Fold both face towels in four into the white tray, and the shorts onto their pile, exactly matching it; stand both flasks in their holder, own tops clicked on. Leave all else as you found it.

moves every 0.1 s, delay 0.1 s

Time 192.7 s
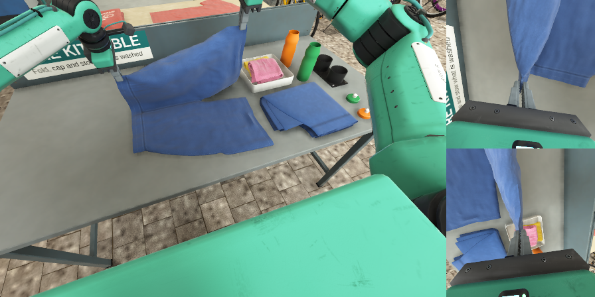C555 R515565422492596526471472592003e586542348 L411593390491596526528527408006e376549291

hold
hold
R500499499
hold
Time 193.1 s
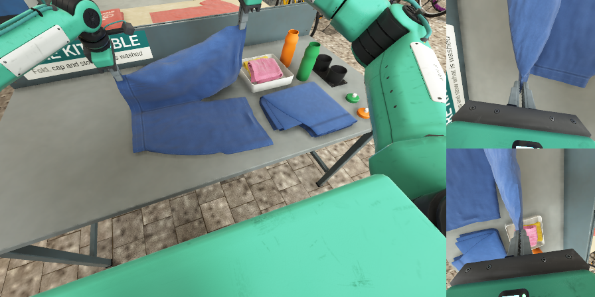C555 R515565422492596526471472592003e586542348 L411593390491596526529527408006e376549291

hold
hold
hold
hold
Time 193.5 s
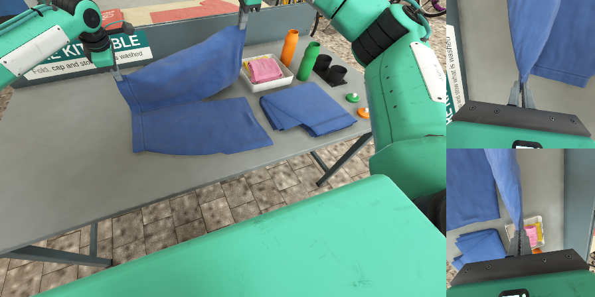C555 R515565422492596526471472592003e586542348 L411593390491596526529527408006e376549291

hold
hold
hold
hold
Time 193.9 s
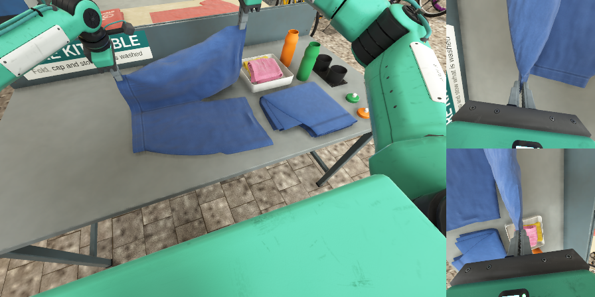C555 R515565422492596526471472592003e586542348 L411593390491596526529527408006e376549291

hold
hold
hold
hold
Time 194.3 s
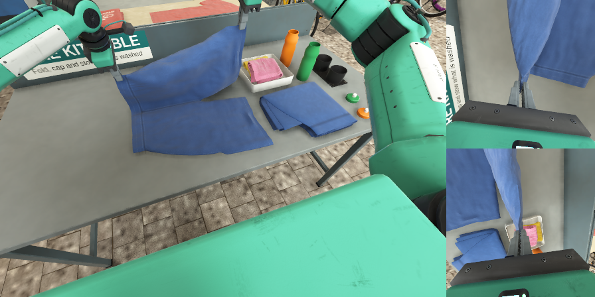C555 R515565422492596526471472592003e586542348 L411593390491596526529527408006e376549291

hold
hold
hold
R502502493501500500500 L501500495501500500500
R503505487502500501500 L502502491502500501500
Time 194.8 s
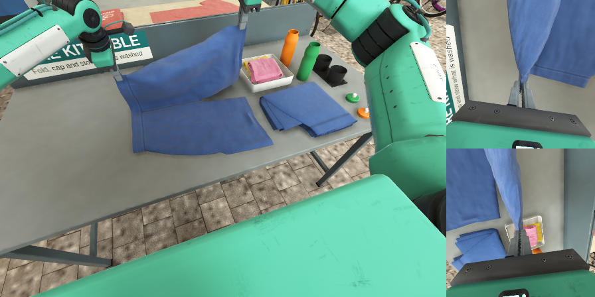C555 R515565422492596527471472592003e587543348 L411593390491596526529527408006e375549291

R505509482503500501500 L503503487504500501500
R507511478504500502500 L504504485504500501500
R507512477505500502500 L504506484504500501500
R507513477504500502500 L504506485505500501500
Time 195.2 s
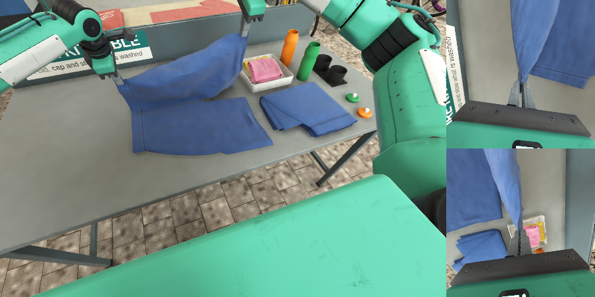C555 R518570414490594532472467590003e597547345 L412595385490595531528533410006e370551287

R506513477504500501500 L505506485505500501500
R506514477504500501500 L504506485504500501500
R506514478504500502500 L504507485504500501500
R507514479504500502500 L504507485504500501500
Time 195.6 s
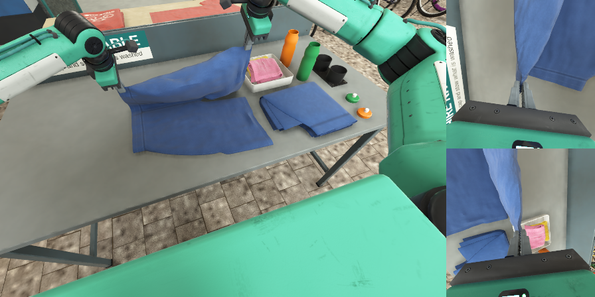C555 R521576405489592538473460588003e606552340 L414598379488592537528539412006e366554282

R507515479504499501500 L504508484504500502500
R506515478504499501500e517506489 L503508485504500502500
R506516478504500502500e518505488 L504509485504500501500
R506516479504500502500 L503509485504500501500
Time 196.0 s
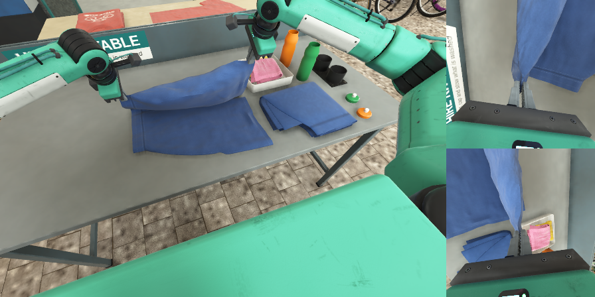C555 R523583397486589544473454585003e615555335 L416602373486589543527545415006e362557278

R506517480504500501500 L503510485504500501500e494507492
R506515480504500501500 L503507486504500501500e494504492
R506517479503500501500 L504509485504500501500e495505493
R506517479503500501500 L504510486504500502500e496507494
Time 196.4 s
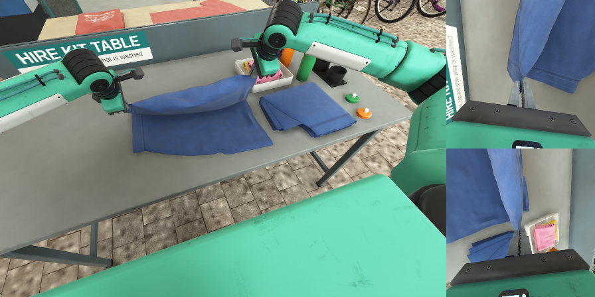C555 R526590388485586549474449582003e622558329 L418606367485586548526550418006e359559275

R506516480504500501500 L503510487504500502500e496507494
R506517479504500501500 L503510486504500501500e495506493
R506517479504500502500 L503509486504500501500e495506493
R506516479504500502500 L503508486504500501500
